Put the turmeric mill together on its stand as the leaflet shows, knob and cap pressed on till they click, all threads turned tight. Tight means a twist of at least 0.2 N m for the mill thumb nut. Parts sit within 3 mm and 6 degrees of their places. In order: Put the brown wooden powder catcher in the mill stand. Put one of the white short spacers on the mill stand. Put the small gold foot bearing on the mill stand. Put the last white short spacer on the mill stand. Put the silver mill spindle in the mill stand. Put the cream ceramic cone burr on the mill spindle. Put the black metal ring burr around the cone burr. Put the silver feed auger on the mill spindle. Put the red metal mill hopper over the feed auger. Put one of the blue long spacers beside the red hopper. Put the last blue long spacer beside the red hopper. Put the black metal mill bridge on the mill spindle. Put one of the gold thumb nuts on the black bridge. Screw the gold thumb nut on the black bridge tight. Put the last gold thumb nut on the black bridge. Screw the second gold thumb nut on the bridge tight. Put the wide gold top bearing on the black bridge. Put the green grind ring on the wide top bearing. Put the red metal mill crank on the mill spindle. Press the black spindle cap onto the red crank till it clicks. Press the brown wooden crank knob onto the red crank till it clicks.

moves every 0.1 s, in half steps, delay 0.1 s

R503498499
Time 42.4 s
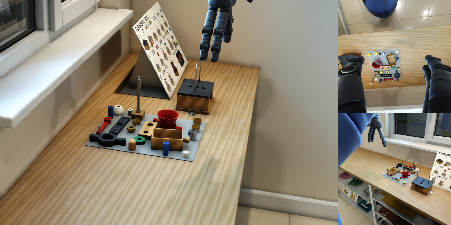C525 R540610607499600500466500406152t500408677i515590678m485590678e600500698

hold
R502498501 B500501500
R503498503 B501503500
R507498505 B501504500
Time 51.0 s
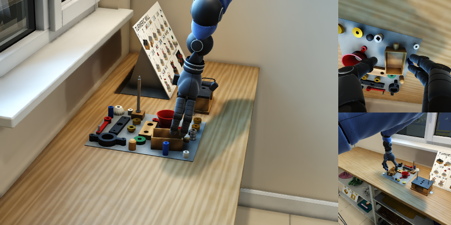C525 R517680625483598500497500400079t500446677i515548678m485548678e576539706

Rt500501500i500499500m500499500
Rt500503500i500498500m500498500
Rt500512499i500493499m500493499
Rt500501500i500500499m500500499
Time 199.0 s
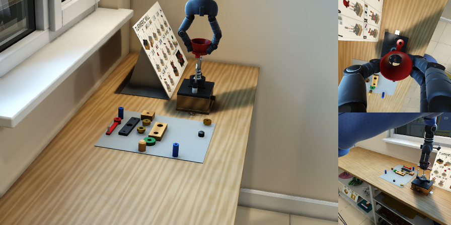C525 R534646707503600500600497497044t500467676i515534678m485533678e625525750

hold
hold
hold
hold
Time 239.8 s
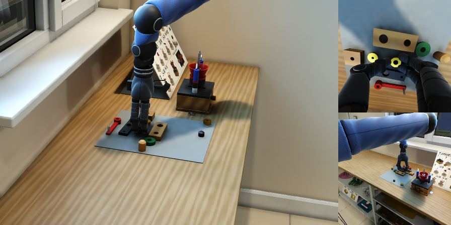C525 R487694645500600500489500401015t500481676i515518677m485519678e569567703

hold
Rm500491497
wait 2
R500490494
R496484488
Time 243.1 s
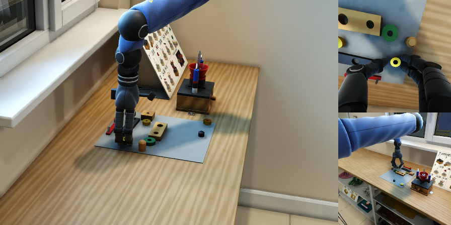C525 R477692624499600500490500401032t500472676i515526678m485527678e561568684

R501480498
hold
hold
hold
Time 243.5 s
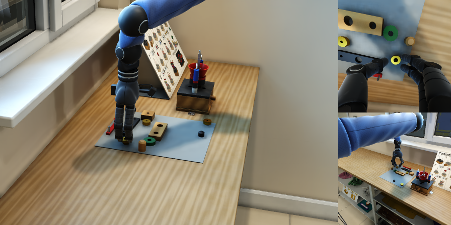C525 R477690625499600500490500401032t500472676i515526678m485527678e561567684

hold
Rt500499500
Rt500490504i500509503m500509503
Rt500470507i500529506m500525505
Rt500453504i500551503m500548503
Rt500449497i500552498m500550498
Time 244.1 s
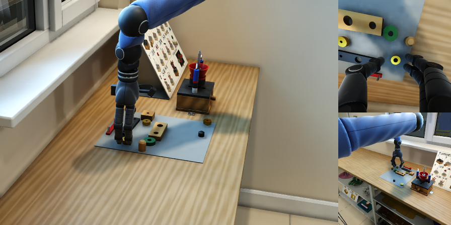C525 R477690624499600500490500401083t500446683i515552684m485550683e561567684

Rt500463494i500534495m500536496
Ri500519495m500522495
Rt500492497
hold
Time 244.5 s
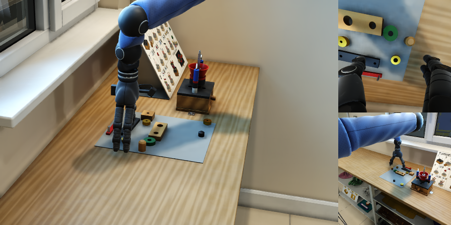C525 R477690624499600500490500401152t500409677i515589679m485589679e561567684

R501494498
R501484498
R501474498500498500500t500505500i500496500m500496500
R501466503500492500500t500513500i500488500m500488500
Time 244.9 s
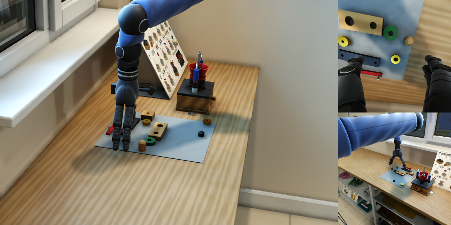C525 R477687625499600500490499400152t500409676i515589678m485589678e561565685

R503464510500486500500
R501474515500476500500t500510500i500489500m500489500
R500488517503468499500t500507500i500489500m500489500
R500494519503466499500t500506500i500489500m500489500
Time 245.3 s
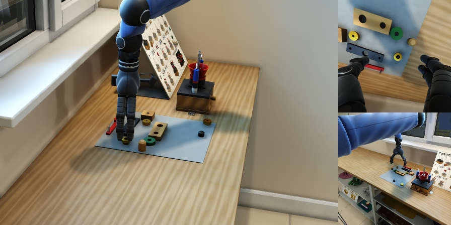C525 R477682628499600500507500400128t500423677i515574679m485574679e562561686

R502496520502466501500t500506500i500489500m500489500
R504498520502464501500t500506500i500489500m500489500e505482504
R502496520502464501500t500507500i500489500m500489500
R501494522502464501500t500508500i500489500m500489500
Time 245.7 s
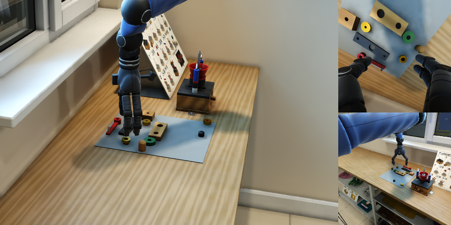C525 R477682632499600501534501406107t500431677i515561678m485561678e563556687

R501496522500466500500t500509500i500489500m500489500
R501498522500466500500t500509500i500489499m500489499
R501496522502464501500t500509500i500489494m500489494
R501496522502464501500t500509500i500488489m500488489
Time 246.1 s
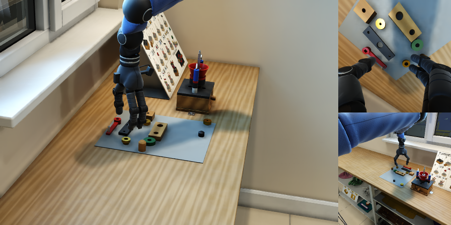C525 R477682638499600502557502418083t500441677i515547677m485547677e564553689

R502496520501464503500t500509500i500487483m500487483
R502498520499464502500t500509498i500489487m500489487
R504498520500466500500t500511490i500491492m500490492
R501496522502466501500t500512486i500497498m500497498e503486499
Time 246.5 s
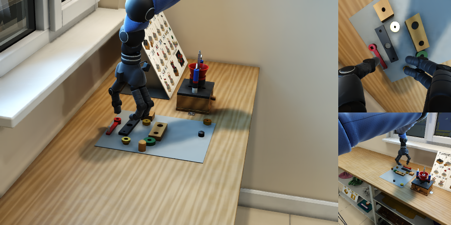C525 R477682642497600501577503436056t500453674i515532660m485532661e566550691

R501496522501464503500t500512485i500497500m500497500e504484501
R500496519501464503500t500511490i500498500m500498500
R502500520500466500500t500507497i500499500m500499500
R502504518500468500500t500497504i500497499m500497499e502512511
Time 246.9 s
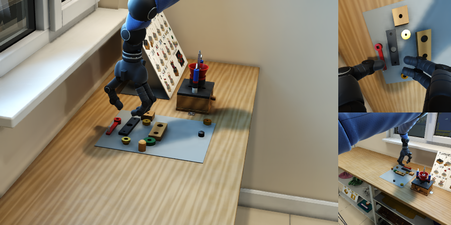C525 R477682647496600501591504459039t500468659i515529660m485529660e567546692

R503512516501472503500t500494503i500499500m500499500e500528517
R503518510501482503500t500500498e498532512
R501520504500494500500t500504496e495530502
R503514499e495518496
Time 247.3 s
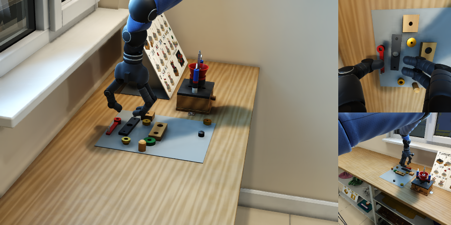C525 R477686650496600501596505472040t500466660i515528660m485528660e568550696

Re496508494
R501496498t500503500
hold
Rt500502500
hold
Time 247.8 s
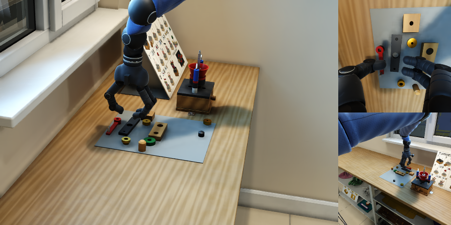C525 R477687650496600501596504472036t500470659i515528660m485528660e568551695

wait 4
R500504494
R499514489
R500522487
R499526489
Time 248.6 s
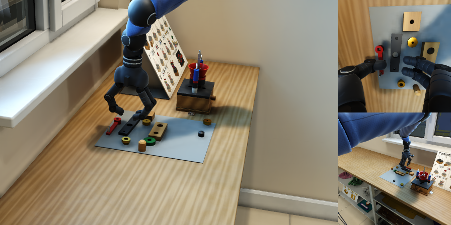C525 R477689649496600501596504472036t500470659i515528660m485528660e567553694

R501528492
R501526496
R501522498
R501516498
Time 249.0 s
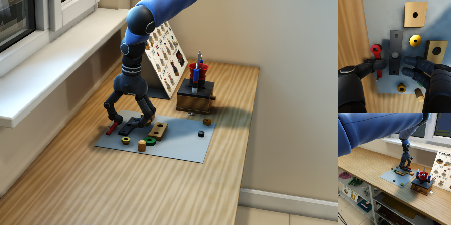C525 R476695648496600501596504472036t500470659i515528660m485528660e565557693

R503508499
hold
hold
Rt500504500i500496500m500496500
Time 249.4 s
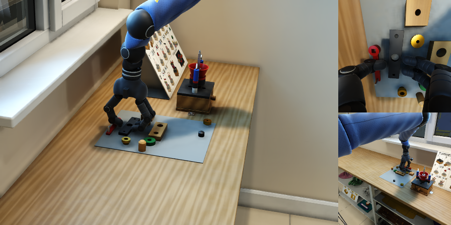C525 R476697648496600501596504472036t500470659i515528660m485528660e565558693

Rt500512500i500488500m500488500
Ri500488500m500488500
Rt500510500i500489500m500490500
Rt500498498i500499499m500498499
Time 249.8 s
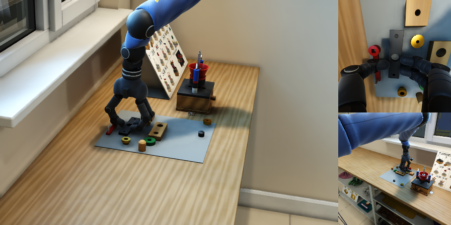C525 R476697648496600501596504472022t500477661i515521661m485521662e565558693

Rt500502495i500496496m500496496
Rt500505494i500494495m500493495
Rt500508495
Rt500510495i500493497m500492497
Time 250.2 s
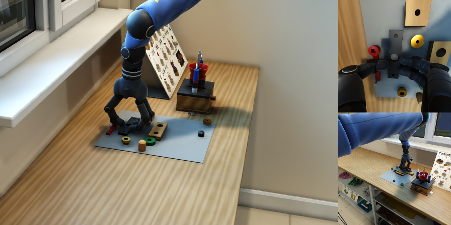C525 R476697648496600501596504472022t500475659i515520660m485520660e565558693

hold
R501494496i500492497
hold
R501494498
hold
R503492499
hold
R501492498
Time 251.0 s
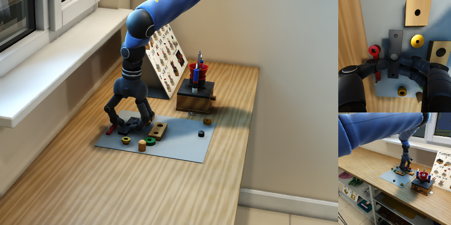C525 R476697648496600501596504472022t500475659i515520660m485520660e566558694

hold
hold
hold
R503486499
R503474499
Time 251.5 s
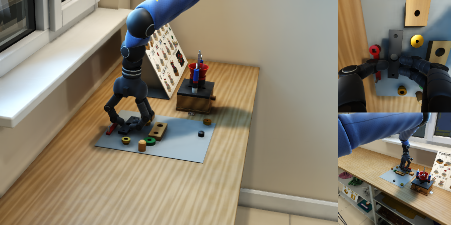C525 R476696648496600501596504472022t500475659i515520660m485520660e566557694

R503454499
R506434502
R518416515502498501500
R536410529e533438539
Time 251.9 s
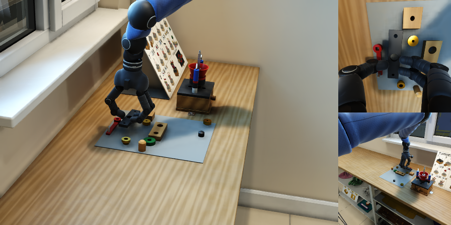C525 R477686649495600501596505472022t500475659i515520660m485520660e569548697

R548414544500498500500e543438553
R558422554e551444562
R560426559501496498500e554450563
R562428560501496498500e558450560
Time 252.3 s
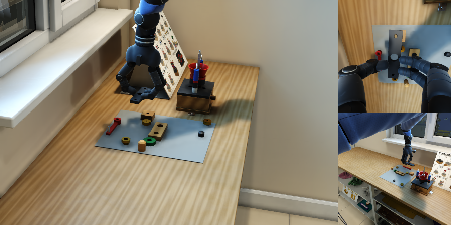C525 R488668659494600501596506474022t500475659i515520660m485520660e580535711

R565432558e560454559
R566434559501498498500e563458558
R569440564501496498500e566462559
R570444567e571466558
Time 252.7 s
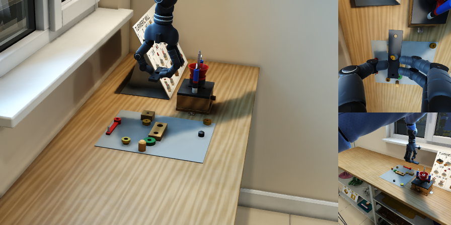C525 R502654672494600501597506476022t500475659i515520660m485520660e596524725

R574452568499496497500e573472557
R575458570e577476558
R577462571501496498500
R578468569e579506565
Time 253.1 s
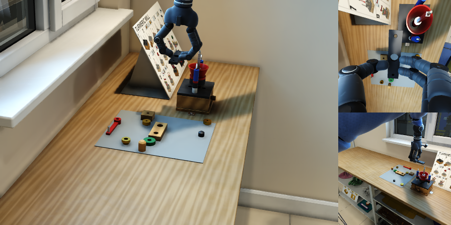C525 R517645688494600500597506478022t500475659i515520660m485520660e614518738

R575472566501498498500e578524567
R564478560501496498500e568518553
R543492540
R523506519
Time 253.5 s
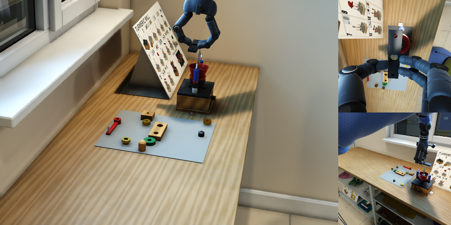C525 R532641702494600500598506481022t500475659i515520660m485520660e629520750

R508506503
R503500499
hold
hold
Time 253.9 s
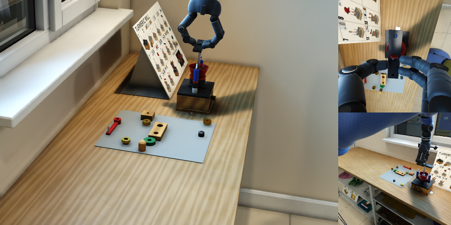C525 R534642703495600501598505481022t500475659i515520660m485520660e630521751

hold
hold
hold
hold
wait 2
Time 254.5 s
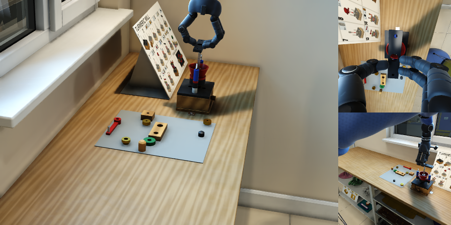C525 R534642703495600501598505481022t500475659i515520660m485520660e629521751

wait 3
R503502499501500496500
R503512499500500494500
R501524496
R501530498501500498500
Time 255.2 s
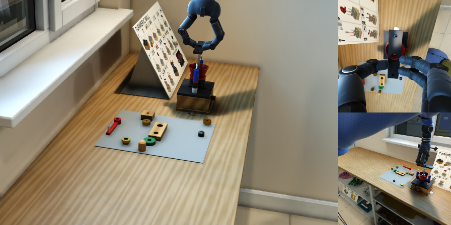C525 R534646703498600500598502481022t500475659i515520660m485520660e627523750

R503530499
R503528497
R503522497
R501514498
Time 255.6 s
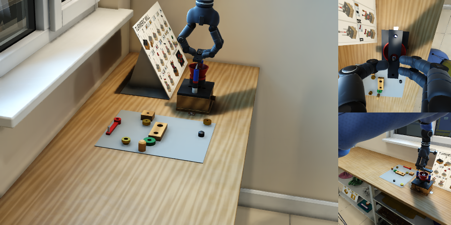C525 R534653703498600501598502481022t500475659i515520660m485520660e625527751

R501508498
R501508496
hold
hold
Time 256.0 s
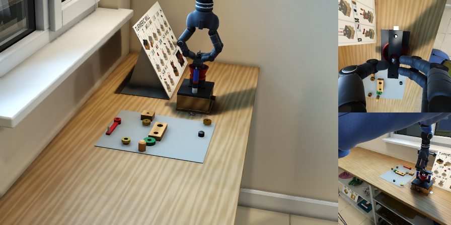C525 R534655703498600501598502481022t500475659i515520660m485520660e624528751

hold
R503504499
R503512499
R501516498e492510499
R501512498e492506497
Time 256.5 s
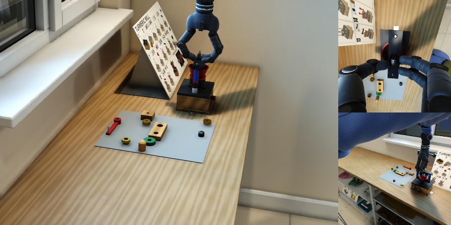C525 R534657704498600501598502481022t500475659i515520660m485520660e624529751

R501504496
hold
R501496498
Rt500509496i500492496
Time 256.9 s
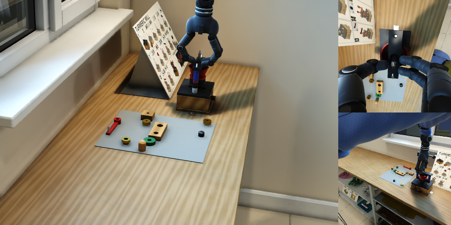C525 R534659703498600501598502481022t500475659i515520660m485520660e623529751

hold
hold
Rt500505498i500496498m500496498
Rt500500499i500500501m500500501
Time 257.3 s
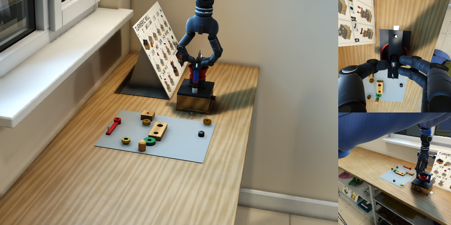C525 R534659704498600501598502481022t500475659i515520660m485520660e623529751

Rt500498500i500502500m500502500
Rt500497500i500503500m500503500
Rt500495500i500506499m500506499
Ri500507500m500507500
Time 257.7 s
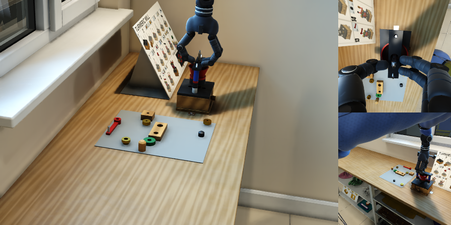C525 R534659704498600501598502481026t500473659i515522661m485522661e623529751

Ri500505500m500505500
R503498497
hold
R501498498t500501500
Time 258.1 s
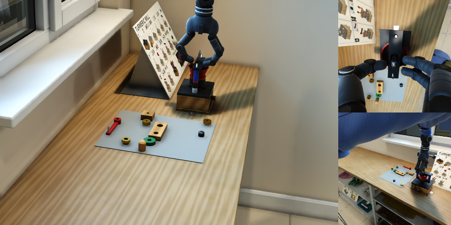C525 R534659703498600501598502481035t500470659i515527660m485527660e623529751

Rt500501500
hold
hold
R501490496
R501482496
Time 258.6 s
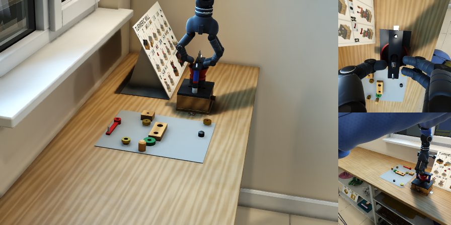C525 R534659704498600501598502481034t500471659i515527660m485527660e623529751

R501478498
R503480499
R501488498
hold
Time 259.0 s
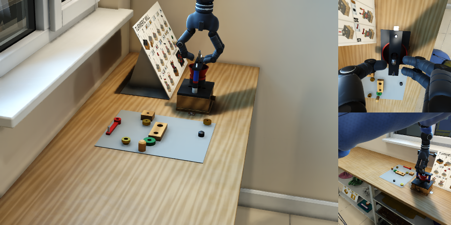C525 R534655704498600501598502481034t500471659i515527660m485527660e624528751

R501498496
hold
hold
Rt500493508i500507507m500508507
Rt500474518i500527517m500527517
